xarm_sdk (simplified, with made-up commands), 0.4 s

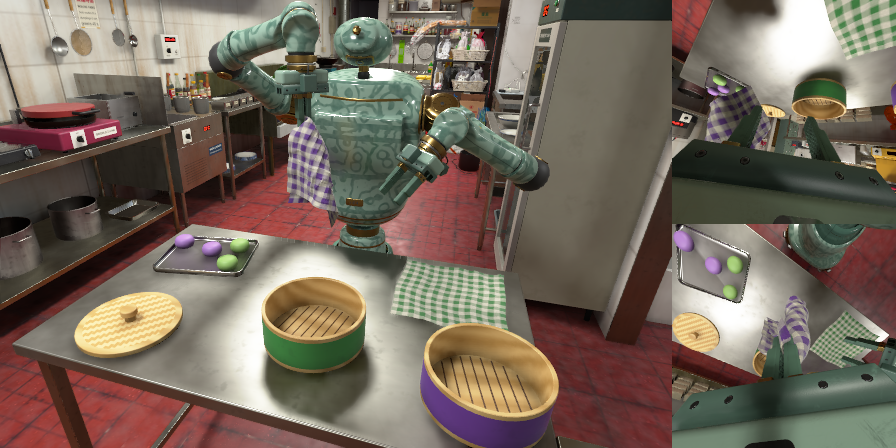R 472 -53 372, 1 2 -100, -70 71 1, 2. L 468 163 228, 43 -55 -72, 77 64 -3, 60. Base. Camera 1354 280 554, -87 -25 -42, -28 96 1
right.set_servo_cartesian([472.3, -53.0, 372.5, 179.5, 1.4, -135.2])
right.set_gripper_position(19)
left.set_servo_cartesian([467.9, 163.2, 227.6, -177.8, 44.0, 131.2])
left.set_gripper_position(460)
base.move(0.0, 0.0, 0.0)

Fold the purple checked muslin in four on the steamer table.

right.set_servo_cartesian([472.8, -53.3, 374.9, 179.8, 0.4, -135.2])
right.set_gripper_position(42)
left.set_servo_cartesian([466.3, 164.4, 226.7, -179.1, 44.8, 129.8])
